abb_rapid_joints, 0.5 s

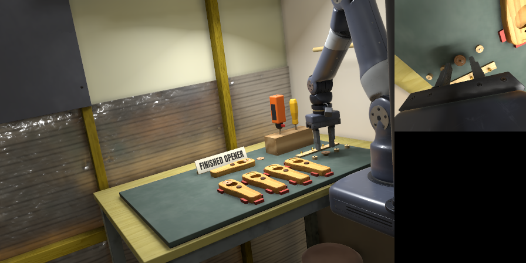R joints 13 29 109 0 43 1, 404 -78 56, 0 0 -100, 24 97 0, 44. Torso joints 519. Base. Camera -534 847 437, 89 -41 -20, -44 -88 -15
MoveAbsJ [13.0,28.8,108.8,0.3,42.6,0.8], vmax, fine, tool0;
g_MoveTo 44.1;
Set_torso [519.0];
Set_base [0.0,0.0,0.0];

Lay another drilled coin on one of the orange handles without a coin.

MoveAbsJ [13.1,30.9,109.8,0.3,39.1,0.8], vmax, fine, tool0;
